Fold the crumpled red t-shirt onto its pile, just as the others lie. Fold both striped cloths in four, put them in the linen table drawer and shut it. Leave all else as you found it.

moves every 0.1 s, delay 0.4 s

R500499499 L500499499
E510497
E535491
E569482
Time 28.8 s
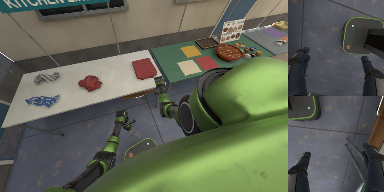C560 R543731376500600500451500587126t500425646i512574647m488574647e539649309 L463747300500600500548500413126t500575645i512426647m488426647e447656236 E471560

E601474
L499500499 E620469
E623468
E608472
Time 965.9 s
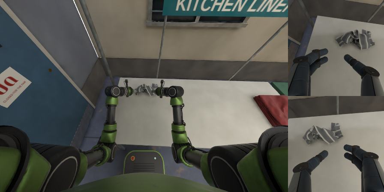C556 R530663373501579562600500499040t500471645i512528646m488528646e553658261 L470663374501579562600500499040t500529645i512472646m488472646e446658262 E500555

B502502499
B503502499
B504503499
B505504499
B506504498
B506504498
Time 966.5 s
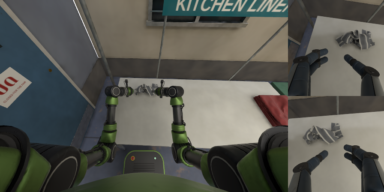C556 R530663373501579562600500499040t500471645i512528646m488528646e553658262 L470662374501579562600500499040t500529645i512472646m488472646e445658263 E500555

B507505498
B507506498
B508506498
B508506498
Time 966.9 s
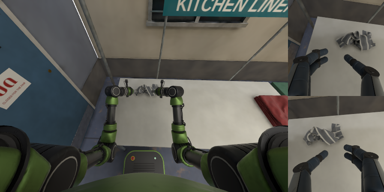C556 R530663373501579562600500499040t500471645i512528646m488528646e553658261 L470663374501579562600500499040t500529645i512472646m488472646e446658262 E500555

B509506498
B509506497
B509506497
B508507497
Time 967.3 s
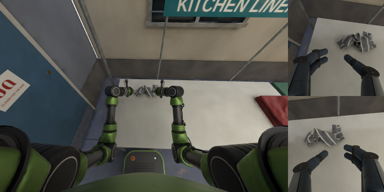C556 R530663373501579562600500499040t500471645i512528646m488528646e553658261 L470663374501579562600500499040t500529645i512472646m488472646e445658262 E500555

B508507498
B508506498
B508506498
B507506498
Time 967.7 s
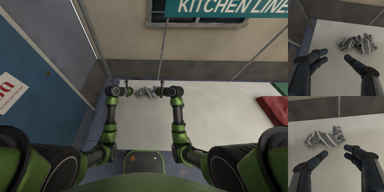C556 R530663373501579562600500499040t500471645i512528646m488528646e553658261 L470663374501579562600500499040t500529645i512472646m488472646e445658262 E500555

B507505498
B506504498
B506504498
B505504498
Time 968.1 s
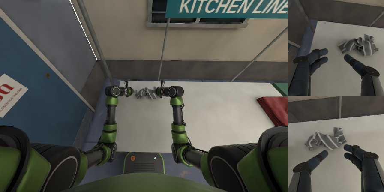C556 R530663373501579562600500499040t500471645i512528646m488528646e553658261 L470663374501579562600500499040t500529645i512472646m488472646e446658262 E500555

B504503499
B503502499
hold
B501501500
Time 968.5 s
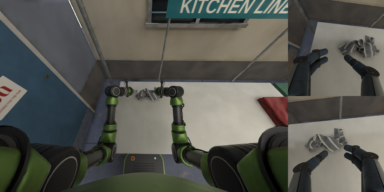C556 R530663373501579562600500499040t500471645i512528646m488528646e553658261 L470663374501579562600500499040t500529645i512472646m488472646e445658262 E500555

hold
hold
hold
hold
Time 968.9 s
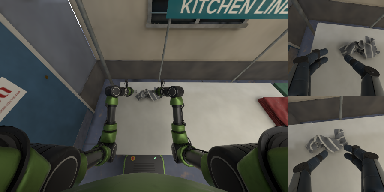C556 R531663373501579562600500499040t500471645i512528646m488528646e553658261 L470663374501579562600500499040t500529645i512472646m488472646e446658262 E500555

hold
hold
hold
hold
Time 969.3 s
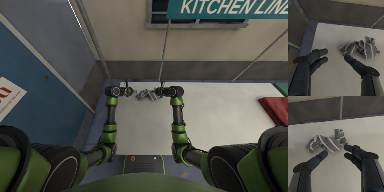C556 R530663373501579562600500499040t500471645i512528646m488528646e553658261 L470663374501579562600500499040t500529645i512472646m488472646e445658262 E500555

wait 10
R500501499 L500501499
R500507499e500507501 L500507499e500507501
R500516499e500516501 L500516499e500516501
R500523499e500524501 L500523499e500524501
R500525499e500527501 L500526499e500527501
R500522499e500524502 L500522499e500524502
hold
R500506499
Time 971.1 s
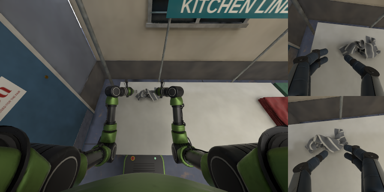C556 R530663373501579562600500499040t500471645i512528646m488528646e553658261 L470663374501579562600500499040t500529645i512472646m488472646e445658262 E500555

L500501499
hold
hold
R500501499500501501500t500502500i500499500m500499500 L500501500499500498500
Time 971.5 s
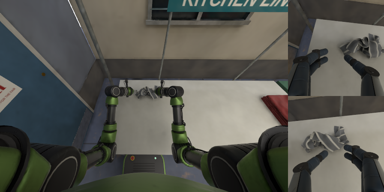C556 R530663373501579561600500499040t500471645i512528646m488528646e553658261 L470663374501579562600500499040t500529645i512472646m488472646e446658262 E500555

R500501500499503502500t500508498i500494499m500494499 L499501501499500496500
R500502501498506503500t500503500i500498500m500498500 L499502503497500493500
R500503502497509505500t500509498i500493499m500493499 L498503504496500490500
R501505503497513507500t500497501i500501501m500501501 L498505506495500486500
R501506504496515508500 L498506507494500483500
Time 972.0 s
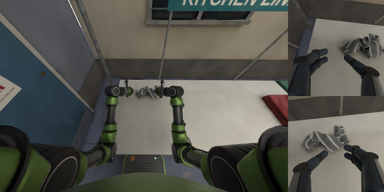C556 R530663373501579562600500499039t500471645i512528646m488528646e553658261 L470663374501579562600499499040t500529645i512472646m488472646e445658262 E500555

R501507504496516509500 L497507508493500481500
R501507504496516509500 L497506508493500481500
R501507504495517509500 L497506509493500481500
R501507504495517509500 L497506509493500481500
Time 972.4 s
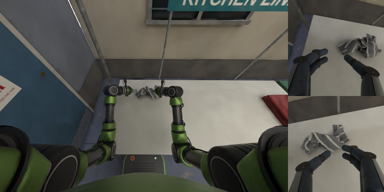C556 R531664374502581559599504490027t500478644i512523646m488523646e553658261 L470664375509581559599490500040t500529645i512472646m488472646e445657264 E500555

R501507504495517509500 L498507508492500481500
R500507504496517509500 L498508508492500481500
R500508505496517509500 L499509509492500481500
R499509505496517509500 L500511509493500480500
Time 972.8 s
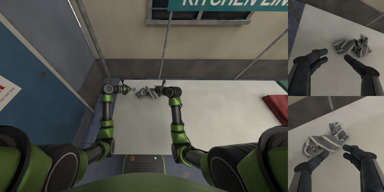C556 R531667375504584554595513472035t500473645i512525647m488525647e553658261 L469666378525581552595470501040t500529645i512472646m488472646e443656267 E500555

R498511505495517509500 L501512510493500480500
R496513505495516509500 L503514510493500480500
R495515505495516509500 L504515510493499481500
R495515505496517509500 L504516510493499481500
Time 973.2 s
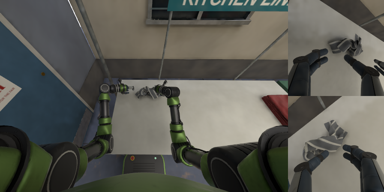C556 R531669376506587549587520454035t500473645i512525647m488525647e552658262 L469669380542579545587451505040t500529645i512472646m488472646e440655271 E500555

R495516505496517509500 L505516510493500481500
R495516505496517509500 L504516510493500481500
R495515505496515508500 L504515509493500483500
R496513505496514507500 L504513508494500485500
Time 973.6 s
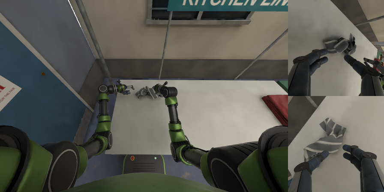C556 R530673378505590543575525438035t500473645i512525647m488525647e552657263 L470673384559571539574434509040t500529645i512472646m488472646e439654275 E500555

R497509503497511505500 L503510506495500488500
R498506502498508504500 L503507504497500491500
hold
hold
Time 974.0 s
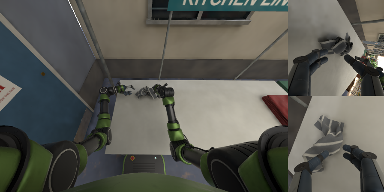C556 R529679380503593537559528425035t500473645i512525647m488525647e551657264 L472678387572561534559421515040t500529645i512472646m488472646e437651281 E500555

R500500499
hold
hold
hold
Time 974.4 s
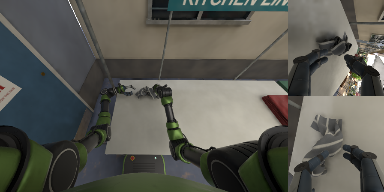C556 R528681381502594534550529418035t500473645i512525647m488525647e550657265 L473681389579553531550415519040t500529645i512472646m488472646e436649284 E500555

hold
R500500499
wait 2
R499500500501499502500t500492500i500508500m500508500 L501500500499499501500t500509500i500491500m500490500
R499500501503499503500t500488500i500513500m500513500 L503501500499498501500t500510500i500490500
R499502503505497507500t500489500 L507503502498496503500
R498504506507496510500 L510504503498494504500
R497506508509495513500 L512505504497492506500
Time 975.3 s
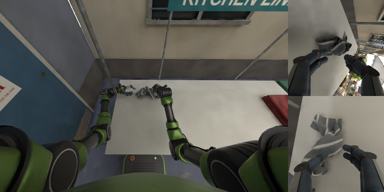C556 R528682381502594534549529418035t500473645i512525647m488525647e550657265 L473681389579553531549415519040t500529645i512472646m488472646e436649285 E500555

R497507510511494515500 L514506505497491507500
R497507511512493517500 L516507506496490507500
R497507512513493517500 L516507507496490507500
R498508512512494516500 L516508506497490507500
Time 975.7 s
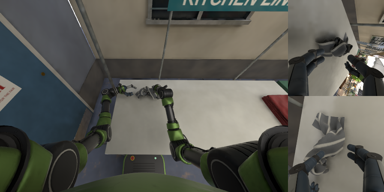C556 R527682382496592538550535420058t500462645i512537647m488537647e551657264 L475682390577555533551417522059t500539645i512463646m488463646e437650284 E500555

R498509510511495514500 L514509506497491507500
R499510508508496512500 L512510505498493505500
R499511505506497509500 L509511504499495504500
R500512503 L507512503499497502500
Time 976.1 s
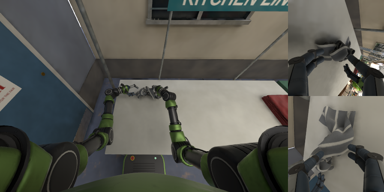C556 R525685386478585548548552429060t500461645i512538647m488538647e553658262 L479685392569562537554422531059t500539645i512462646m488463646e440652280 E500555

R500513501 L506513502
R500514500 L505512502
R500515499 L505513502
R500514499 L504511502
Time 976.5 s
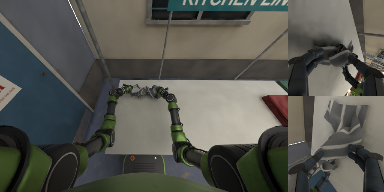C556 R524688389464576554543565437060t500461645i512538647m488538647e554658262 L483688394561567541556426538059t500539645i512462646m488463646e442652279 E500555

R500512499 L504510502
R500509499 L503508501
R500506499
L501503500
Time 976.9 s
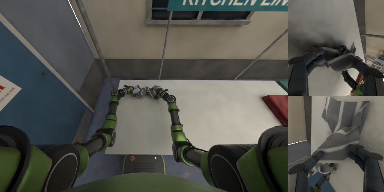C556 R524692390462574555542567439060t500461645i512538647m488538647e554658262 L484692395560568541556427539059t500539645i512462646m488463646e443652280 E500555

Lm500498501
Rm500501500
Ri500503500
Rm500502500 Li500498501m500497501
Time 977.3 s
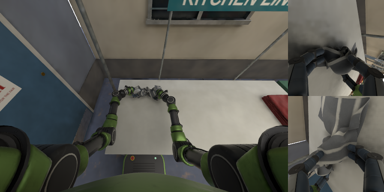C556 R524696390462574555542567439059t500461645i512537647m488538647e554658262 L485695396560568541556427539059t500539645i512462646m488463646e443651281 E500555

Ri500504500 Lm500496501
Rm500503500
R501502498i500505500 L499502498m500495501
R503503496i500505501m500503500 L497503497i500497500m500495500
R506503493 L494504495
R509503491i500506501m500504500 L490503493i500496500m500494500
R512503488i500507501m500505501 L487503492m500492501
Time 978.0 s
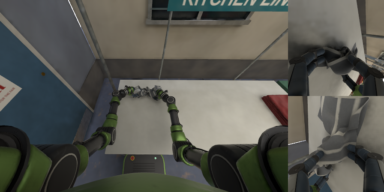C556 R524696390462575555542567439059t500461645i512536646m488537646e554658263 L485695396560569541556427539058t500539645i512463647m488464647e443651282 E500555

R513503487i500508501 L485503491i500494501
R514503486i500509501 L485503491m500491501
R514503487m500506501 L485503491i500493501
R514503486i500510501m500506501 L485503491m500490500
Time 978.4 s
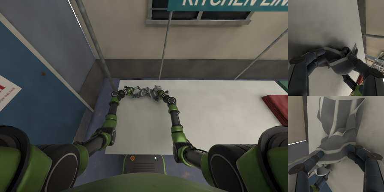C556 R526696389462574555542567439058t500461645i512535646m488536646e554658261 L484695395560568541556427539057t500539645i512465646m488465646e443652281 E500555

R514503486 L485503490i500493501m500490500
R514503486i500511501m500507501 L484503490i500492501m500489500
R514503486 L484503490i500492500m500489500
R514503486m500507500 L484503490i500492500m500489500
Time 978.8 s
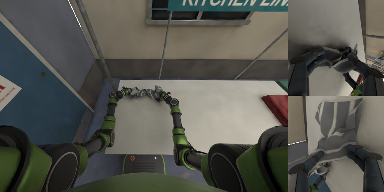C555 R530696385462574555542567439058t500461645i512535646m488536646e555658258 L479695393560568542556427539057t500539645i512464647m488465647e442653279 E500555

R514503486i500511500 L485504490i500492500m500489500
R514504486i500512500m500508500 L485504490i500492500
R514504486 L485504491
R513504487 L486504491i500492500
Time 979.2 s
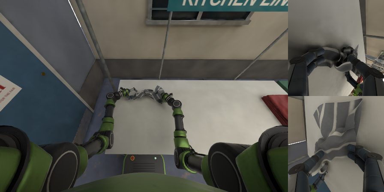C555 R534696381462574555542567439059t500461645i512536647m488537647e555659255 L474695391560568542556427539059t500539645i512463647m488463646e440653277 E500555

R511504489 L487504492m500489501
R508504492i500512500 L491504494m500488501
Li500491500
Ri500512501
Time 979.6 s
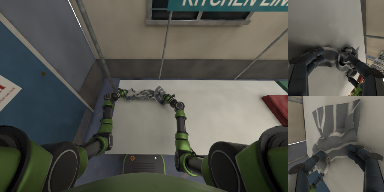C555 R539696377462574555542567439059t500461645i512537646m488538646e555659251 L470695388560568542556427539059t500539645i512463647m488463646e439654275 E500555

Ri500512501
hold
Lm500488500
Ri500513501
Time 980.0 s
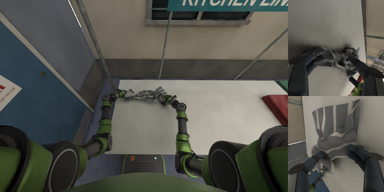C555 R541696376462574555542567439060t500461645i512537646m488538646e555659249 L467695387560568541556427539059t500539645i512462646m488463646e439655274 E500555

hold
Lm500487500
Rt500503500i500506501m500502501 Lt500498501i500497501m500494501
R500503498t500511500i500491500m500490500 L499502498t500489501i500509501m500509501
R500500498t500512500i500489500m500488500 L499500498t500488500i500511500m500511500
R500495499499500499500t500504500i500497500m500497500 L501495499499501502500t500494499i500505499m500505499
R500490500497499497500t500517495i500486497m500487497 L501490499498502504500t500498500i500502500m500502500
R499488499494498495500t500528489i500477493m500478493 L501489498496503508500t500494499i500505499m500504499
R499489499491497493500t500499501i500499500m500499500 L501489499494503511500t500483495i500513497m500513497
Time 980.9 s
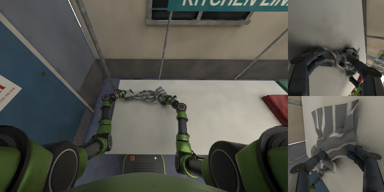C555 R541696375462575555542567439049t500467645i512533647m488533647e555659249 L467696387560569541556427539049t500533646i512467647m488467647e439655273 E500555

R498492500488497491500t500489505i500507503m500506503 L502492500493504515500t500499500i500501500m500501500
R499495501487496489500 L503494500491504517500i500499501m500499501
R499496501486496488500i500504501 L503496500490505518500
R499497500485496487500t500498500m500501500 L502497500490505519500
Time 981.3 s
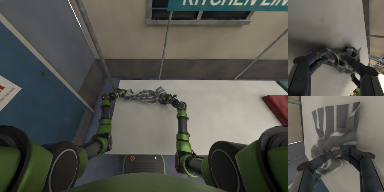C556 R541694375464578551545563437009t500489639i512515643m488516643e555659249 L467693386557573538561431540035t500525645i512473646m488473646e439655273 E500555

R499496500485496487500 L502497500490505519500
R499496500485496487500 L502496500490505519500
R498497500485496487500 L503497499490505519500
R498497500485497487500 L503496499490506520500
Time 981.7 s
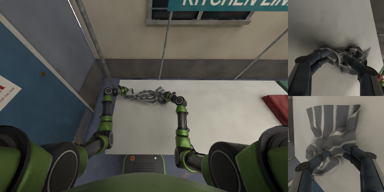C556 R541693375472588538555548431034t500474646i512525647m488525647e556659254 L468692386545585528574447542034t500526645i512475646m488475646e440653276 E500555

R498497500485497488500 L503497499490506520500
R499497500485496488500 L503497500490505519500
R498497500486496489500 L503497500490505518500
R498497500487496489500 L503498499491504516500
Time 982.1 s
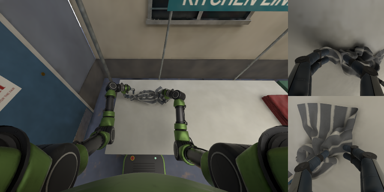C556 R541692374483596522563528427035t500474646i512525647m488525647e556657263 L468692386527595516585469542034t500526645i512475646m488475646e442651282 E500555

R498497500490497491500 L502497499493503513500
R499498500492498494500 L501498499495502510500
L501498499497502506500
hold
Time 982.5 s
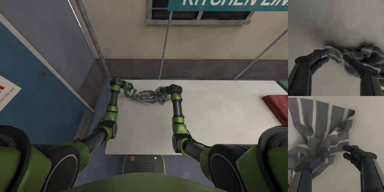C556 R540692374495600506568508427035t500474646i512525647m488525647e555655272 L468691386508600504592491539034t500526645i512475646m488475646e445647289 E500555

R500499499499500499500 L500499499
hold
hold
hold
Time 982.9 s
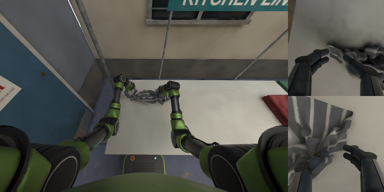C556 R540691374502600497570497429035t500474646i512525647m488525647e553653278 L469691385497600499593503537034t500526645i512475646m488475646e447645293 E500555

hold
hold
L499500499
hold
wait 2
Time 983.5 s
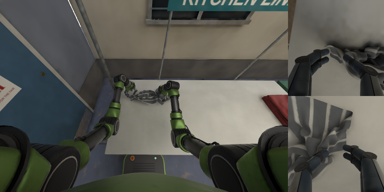C556 R540691374503600497570496429035t500474646i512525647m488525647e553652278 L468691385497600499593504536034t500526645i512475646m488475646e448644294 E500555

R499500499t500501500i500499500m500499500 L498499499499497499500t500503500i500497500m500497500
R499501498t500503499i500498499m500498499 L497498499498494497500
Rt500501500i500499500m500499500 L494497499497489494500
R499502498 L492497500496486491500
R499502498 L491497500495484490500
R499503498 L490497500494483490500
R499503498 L490496500494482490500
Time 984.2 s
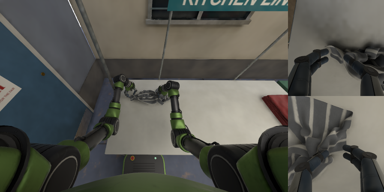C556 R540691374503600497570496429033t500475645i512524646m488525646e553652278 L468691385498600497592503539038t500528645i512473646m488473646e447644294 E500555

R500503498 L490496500494482489500
R500503497 L490497500494482489500
R500503497 L491497500495482489500
R499503497 L490497500495482490500
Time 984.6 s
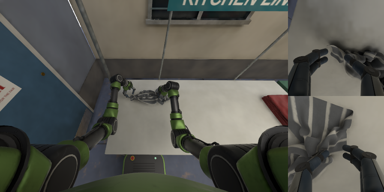C556 R540692374503600497570496429033t500475645i512524646m488524646e553653278 L466690385508599493585497553040t500529645i512472647m488472646e445645294 E500555

R499502498 L490497499495482490500
R499502498 L490496500494482490500
R499502498 L491496500494482489500
R499503498 L490497500494482489500
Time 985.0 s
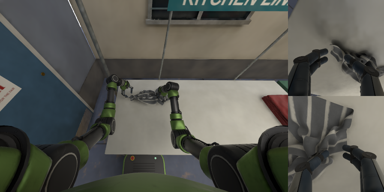C556 R540693373503600497570496429033t500475645i512524647m488524647e553653277 L463689386522597489572492569040t500529645i512472647m488472646e442645293 E500555

R499503498 L490497499494482489500
R500503498 L490497499495482490500
R500503498 L491497499495482490500
R500503498 L492498499495483490500
